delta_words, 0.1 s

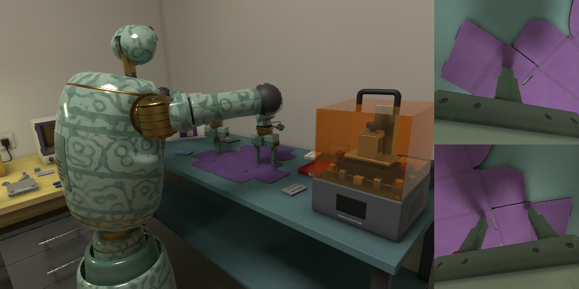R 175 406 1086, 0 100 -1, 67 -1 -74, 73. L -25 406 1284, -1 100 2, 89 2 -45, 0. Base. Camera 435, -2 28 96, 100 7 0

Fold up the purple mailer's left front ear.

R left 51 up 4 away 31 cw 1 open 35 L left 42 up 8 near 18 tipaway 1 cw 9 tipleft 1 B500500500
